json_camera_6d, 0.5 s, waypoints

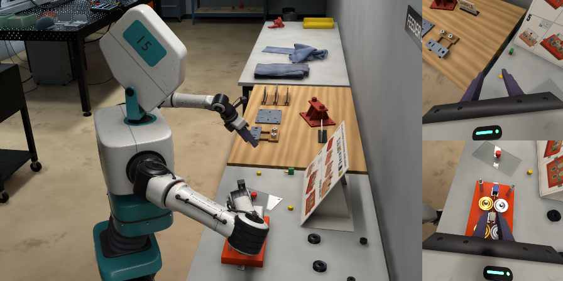R 127 313 1680, 14 51 85, 98 5 -19, 25. L 173 4 2087, 52 60 60, 50 35 -79, 54. Base. Camera 1059, -3 -90 -43
{"right": {"position": [0.127, 0.313, 1.680], "rotation": [0.136, -0.860, 0.492, 0.981, 0.047, -0.190], "gripper": 0.025}, "left": {"position": [0.173, 0.004, 2.087], "rotation": [0.691, -0.714, 0.115, 0.498, 0.354, -0.792], "gripper": 0.054}, "base": [0.000, 0.000, 0.000]}

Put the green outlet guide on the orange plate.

{"right": {"position": [0.141, 0.283, 1.647], "rotation": [0.198, -0.856, 0.478, 0.963, 0.079, -0.257], "gripper": 0.025}, "left": {"position": [0.214, 0.022, 2.092], "rotation": [0.715, -0.697, 0.054, 0.426, 0.372, -0.825], "gripper": 0.047}, "base": [0.000, 0.000, 0.000]}
